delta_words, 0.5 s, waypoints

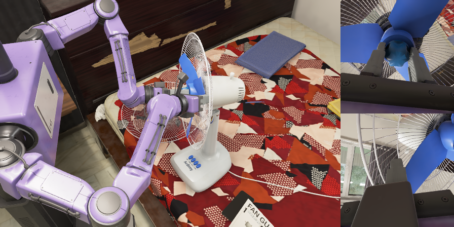R 71 794 791, 67 45 59, -74 37 56, 0. L -1 889 924, 97 16 17, -23 63 74, 43. Base. Camera 1361, -4 73 68, 100 6 0

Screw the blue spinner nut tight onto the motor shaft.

R open 1 L right 1 up 1 away 1 tipaway 73 cw 12 tipleft 13 close 2 B500500500
